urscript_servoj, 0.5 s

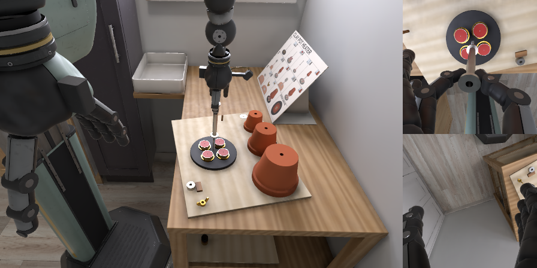R joints 149 57 -126 135 -80 32 72, 376 -280 409, 0 0 -100, 0 100 0, 126, tips 0 -75 145, 23 74 147, 0 74 147, -23 74 147. L joints 114 35 -128 120 -63 5 -91, 444 198 216, -1 5 -100, 14 -99 -5, 8, tips 0 14 145, 23 -79 145, 0 -12 146, -23 -78 145. Torso joints 908. Base. Camera 587 -430 642, -22 73 -64, 95 30 1
servoj([2.5979, 0.9874, -2.2047, 2.3622, -1.3979, 0.5512, 1.2479]) # right
rq_move(0) # right
set_thumb([0.000, -0.075, 0.145]) # right
set_index([0.023, 0.074, 0.147]) # right
set_middle([0.000, 0.074, 0.147]) # right
set_ring([-0.023, 0.074, 0.147]) # right
servoj([1.9824, 0.6054, -2.2366, 2.1002, -1.0967, 0.0864, -1.5957]) # left
rq_move(238) # left
set_thumb([0.000, 0.014, 0.145]) # left
set_index([0.023, -0.079, 0.145]) # left
set_middle([0.000, -0.012, 0.146]) # left
set_ring([-0.023, -0.078, 0.145]) # left
set_torso([0.908])
set_base([0.000, 0.000, 0.0000])

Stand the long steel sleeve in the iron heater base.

servoj([2.5965, 0.9899, -2.2059, 2.3653, -1.3968, 0.5481, 1.2494]) # right
servoj([1.7343, 0.6170, -2.1766, 1.9968, -1.0992, -0.0888, -1.6742]) # left
rq_move(255) # left
set_thumb([0.000, 0.002, 0.140]) # left
set_index([0.023, -0.078, 0.145]) # left
set_middle([0.000, 0.006, 0.138]) # left
set_ring([-0.023, -0.079, 0.145]) # left
set_torso([0.909])
set_base([0.000, 0.000, 0.0002])
